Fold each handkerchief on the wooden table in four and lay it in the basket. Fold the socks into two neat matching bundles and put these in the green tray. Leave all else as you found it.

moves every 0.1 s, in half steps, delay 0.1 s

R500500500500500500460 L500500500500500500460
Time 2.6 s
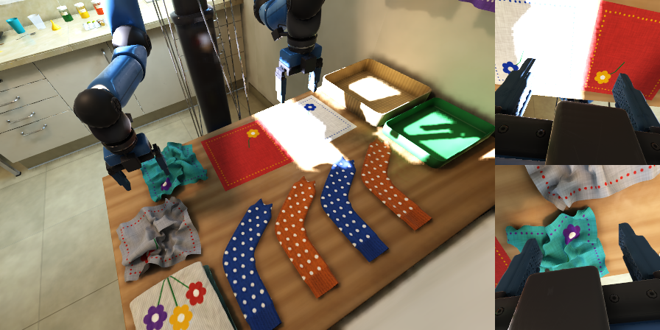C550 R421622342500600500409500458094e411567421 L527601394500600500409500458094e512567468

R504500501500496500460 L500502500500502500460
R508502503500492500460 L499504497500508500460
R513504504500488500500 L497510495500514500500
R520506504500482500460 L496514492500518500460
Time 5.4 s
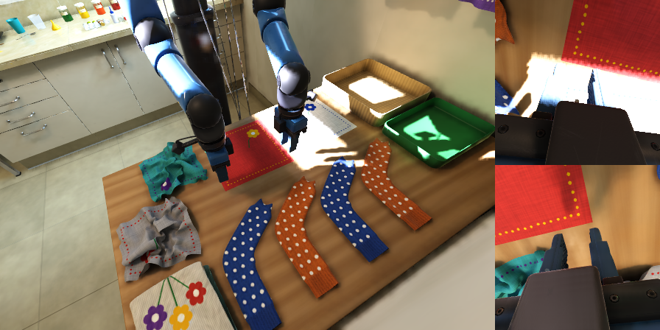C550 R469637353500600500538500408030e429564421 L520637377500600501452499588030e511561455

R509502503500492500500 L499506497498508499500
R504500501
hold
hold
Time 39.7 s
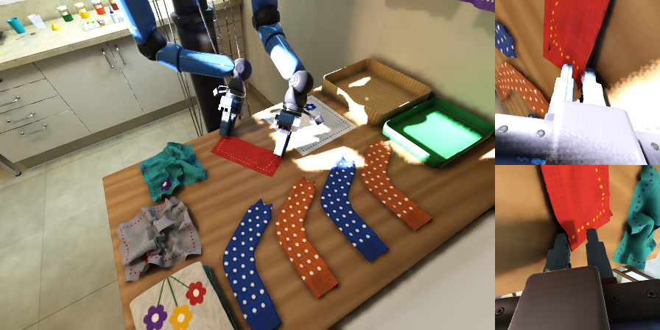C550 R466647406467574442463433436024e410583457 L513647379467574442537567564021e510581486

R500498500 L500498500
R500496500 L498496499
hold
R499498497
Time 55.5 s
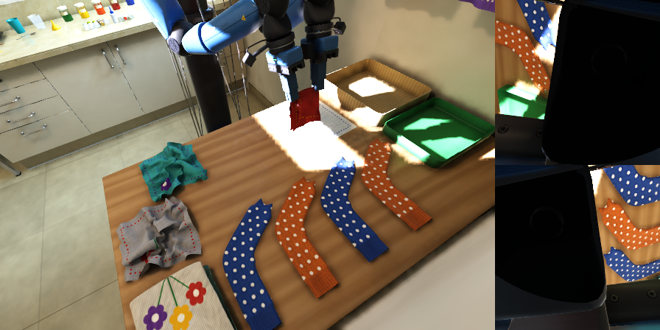C550 R523599387523595478545469416002e444572436 L542599397507595468455531584002e513580482

hold
B500503500
B499512500
B499523500
L507500504499500502500 B499533500
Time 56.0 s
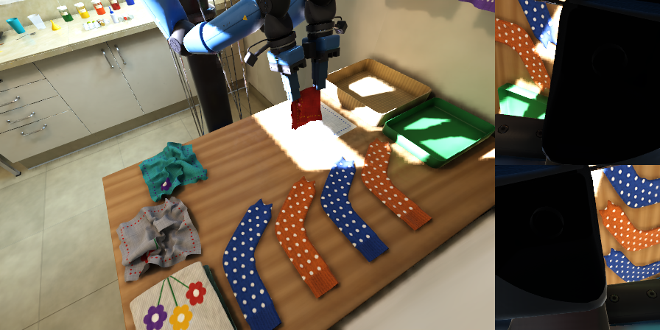C550 R525599388524595478545469416002e446572437 L544599398507595469455531584002e514580483

B498541500
B497546500
L503500503 B498549500
B498548500
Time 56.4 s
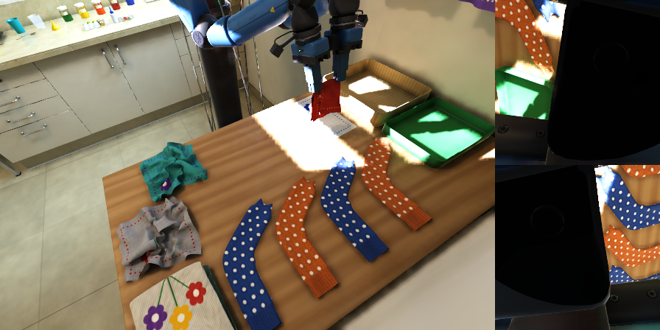C550 R543599397523595477546469416002e461572445 L562599407506595468454531583002e530580491

B498544500
B498537500
B499529500
B499520500
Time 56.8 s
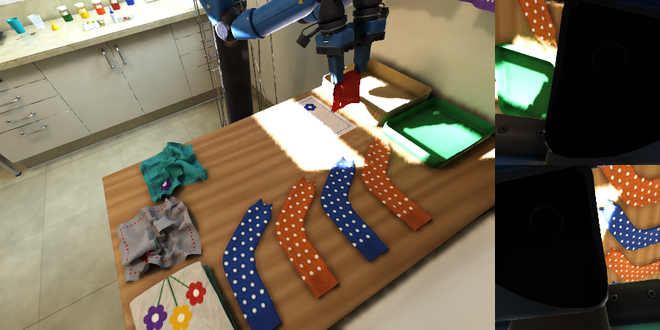C550 R559599406523595477546469416002e479572454 L579599416506595468454531583002e547580500

hold
B500502500
hold
B500502500
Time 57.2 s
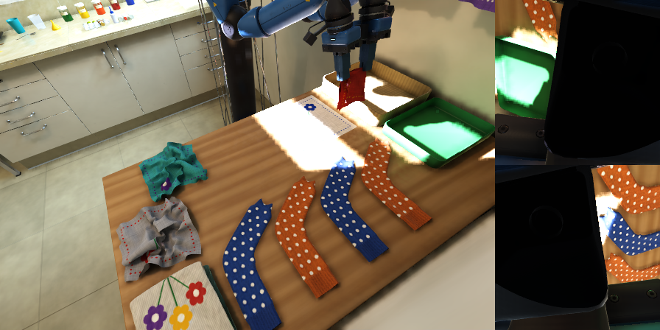C550 R562599407523595477545469416002e484572457 L581599418506595468454531583002e552580502

B500503500
R505500504 B500505500
B500505500
B499506500
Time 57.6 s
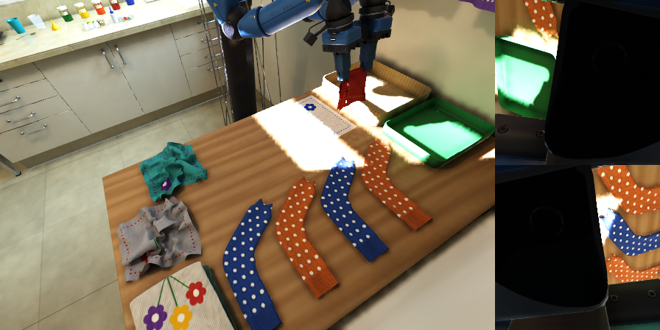C550 R564599408523595478545469416002e484572457 L583599418506595468455531584002e553580503

B499506500
B500507500
B500507500
B500508500
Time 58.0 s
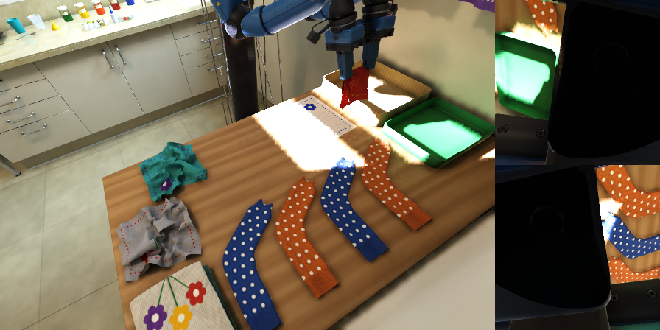C550 R566599409523595478545469416002e487572459 L585599420506595468455531584002e555580504

B499509500
B499510500
B500510500
B500510500
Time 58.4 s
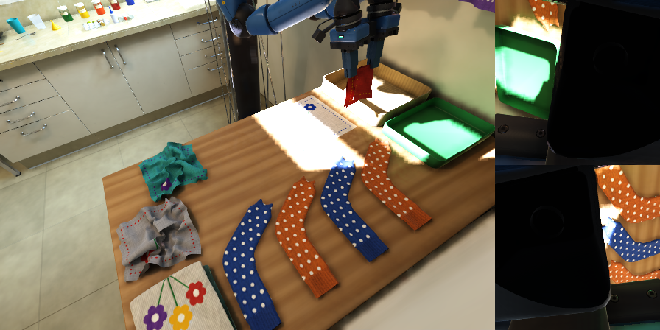C550 R570599411523595478545469416002e490572461 L589599422506595468455531584002e559580506

B499510500
B499510500
B500511500
B500511500
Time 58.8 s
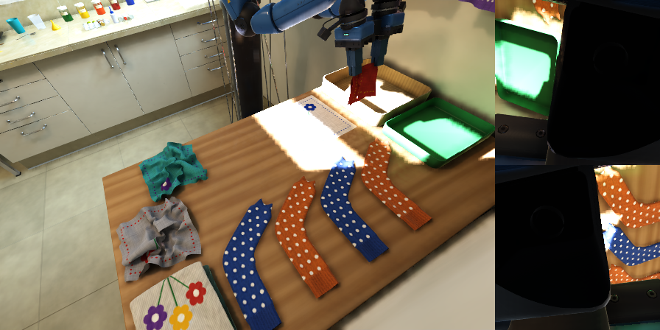C550 R574599413523595478545469416002e494572463 L593599424506595468455531584002e563580508

B499511500
B499510500
B500510500
B500510500
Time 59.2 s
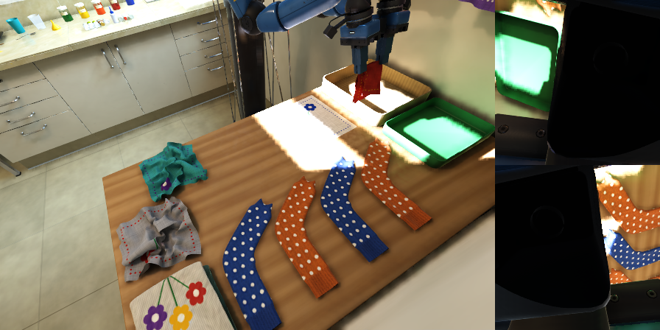C550 R578599416523595477545469416002e499572465 L597599426506595468455531584002e567580510

B499509500
B499508500
B500508500
B500508500
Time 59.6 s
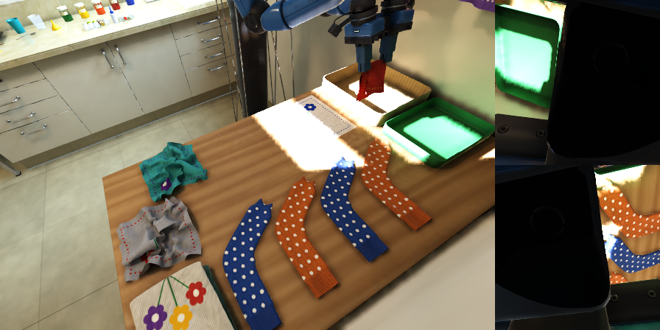C550 R581599417523595478545469416002e502572467 L600599428506595468455531584002e571580512

B500507500
B500507500
B500506500
B499505500
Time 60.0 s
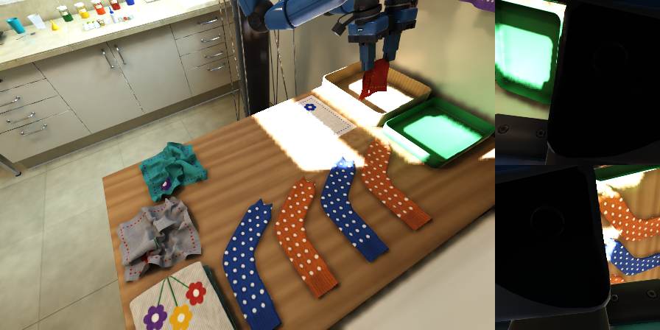C550 R584599419523595478545469416002e505572468 L603599429506595468455531584002e574580514

B500504500
hold
B500502500
hold
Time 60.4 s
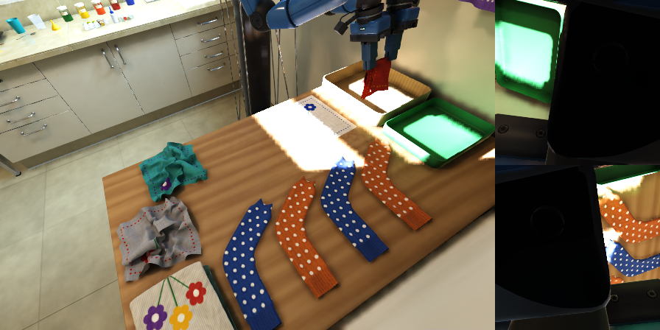C550 R586599420523595477545469416002e507572469 L605599430506595468455531583002e575580514

hold
hold
hold
hold
hold
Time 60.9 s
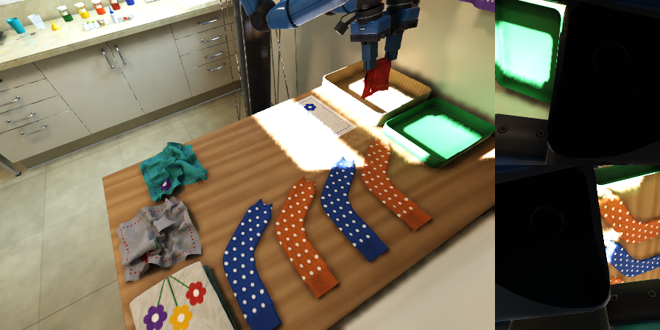C550 R586599420523595478545469416002e507572469 L605599430506595468455531584002e575580515

hold
hold
hold
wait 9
R515500501 L515500501
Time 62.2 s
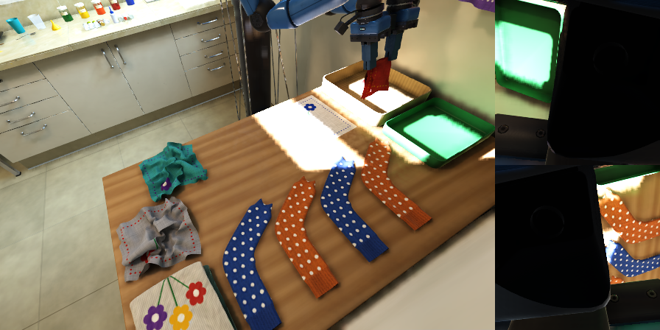C550 R586599420523595478545469416002e507572469 L605599430506595468455531584002e575580515

R532502500 L532500500
R549504500 L549502500
R557508500 L559508501
R557510500 L557512500
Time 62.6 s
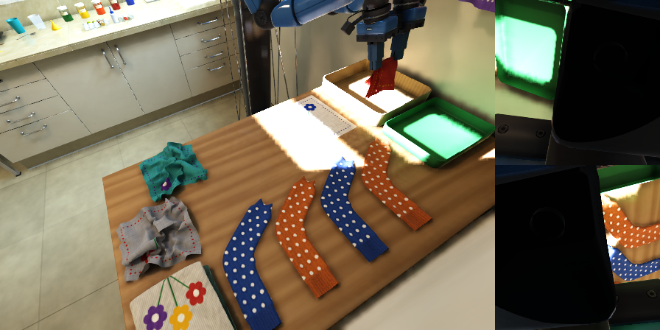C550 R592600420523595478545469416002e512570468 L611600430506595468455531584002e578580513

R549514500 L549514500
R540522501 L540522501
R532532500 L534532501
R525546500 L525546500
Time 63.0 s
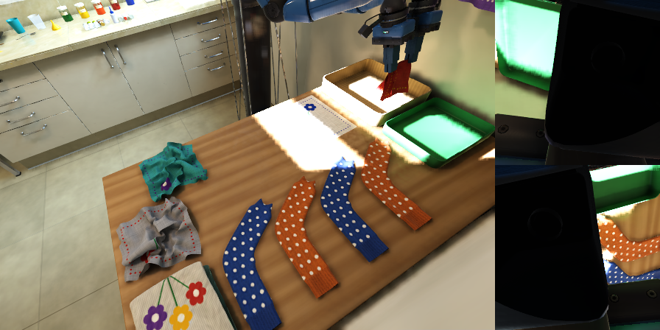C550 R603603420523595478546469416002e519565466 L622604430506595468455531584002e581579512

R519558500 L520558498
R511560499 L513560500
R504554501 L503554503
R499542502 L499542504
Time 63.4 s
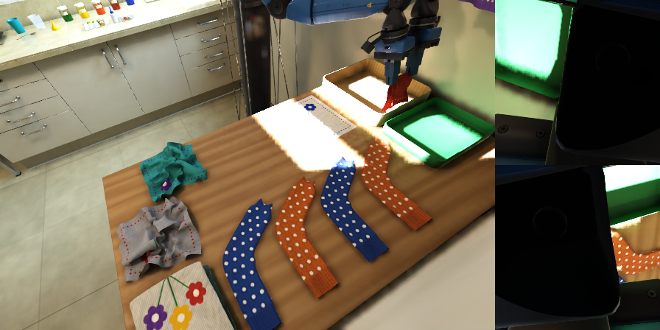C550 R608615419523595478546469416002e522563466 L627615430506595468455531584002e582579513

R497530503 L497530503
R497514503 L497514501
R497504501
hold
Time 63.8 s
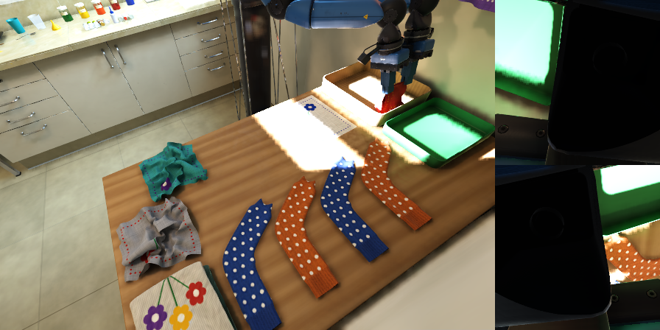C550 R608622420523595478545469416002e521563466 L627622430506595468455531584002e580580515

hold
hold
hold
hold
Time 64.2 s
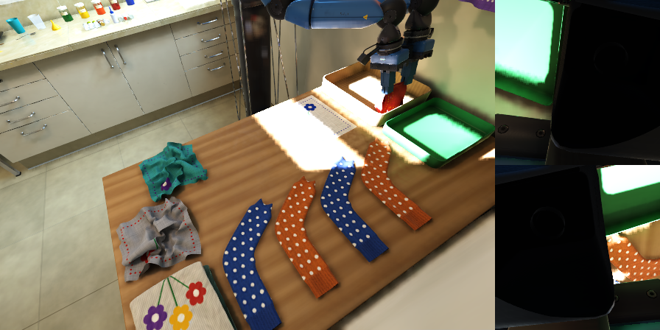C550 R608623420523595478545469416002e521563466 L627622430506595468455531584002e580580515

hold
hold
hold
hold
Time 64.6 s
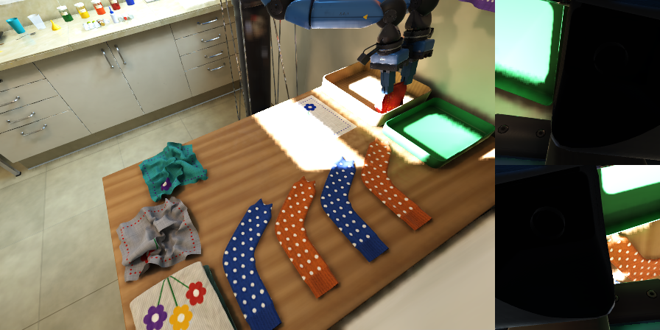C550 R607622420523595478545469416002e521563466 L627622430506595468455531584002e580580515

hold
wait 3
R496506507498500499500 L497506508498500499500
R493512515497500497500 L493514515497500497500
R489516520495500496500 L489516521495500496500
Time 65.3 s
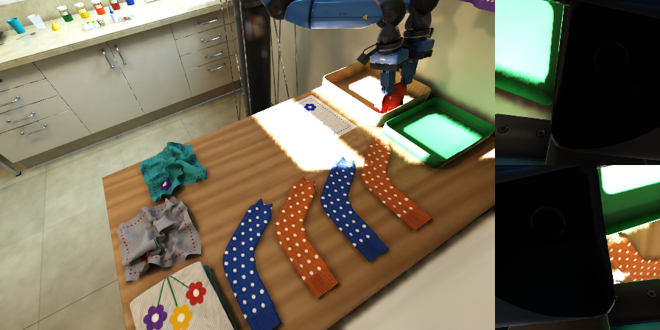C550 R607623420523595477545469417002e521564467 L626623431506594468455531583002e580580516

R487516525494500498500 L485514525495500496500
R484514528494500498500 L485514527494500498500
R485510527495500496500 L485512527492500497500
R488508523495500496500 L487508525495500496500
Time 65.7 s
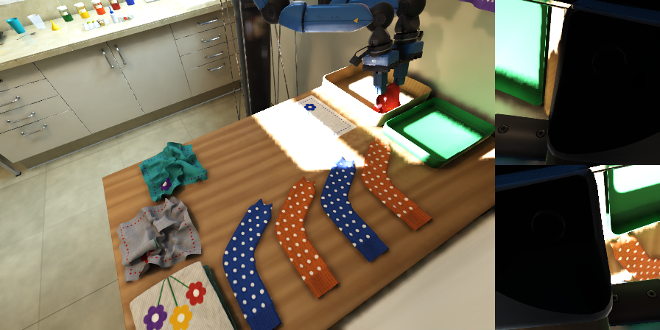C550 R604626425525593473545464418002e516568471 L624626436509593464455536582002e575582523

R489506520494500498500 L489504520497500497500
R492504510 L494502511
hold
R500500500
